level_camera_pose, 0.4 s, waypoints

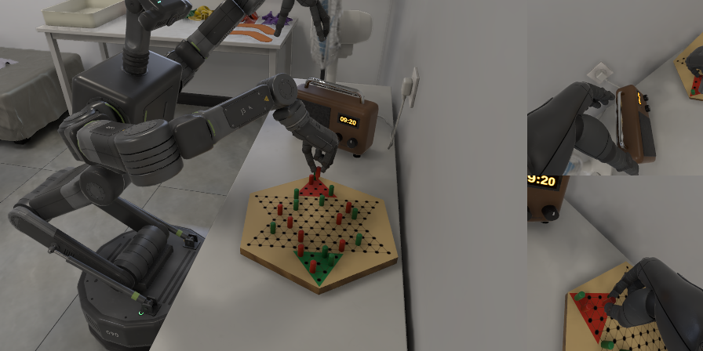R 131 541 811, 0 100 0, 100 0 -9, 0, tips 15 37 124, 16 58 125, 7 45 63, -10 42 56, -22 42 51. L 92 295 1054, 0 100 0, -96 0 29, 96, tips 15 12 123, 21 -106 124, 4 -106 125, -13 -107 122, -28 -104 102. Base. Camera 625, 0 57 82, 100 0 0
R533635453500600500600500491000t500500500i500500500m500500500r500500500l500500500 L523574513500600500404500529096t500500500i500500500m500500500r500500500l500500500 B500500500

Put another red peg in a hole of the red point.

R533641453500600500600500491000t501510496i502490496
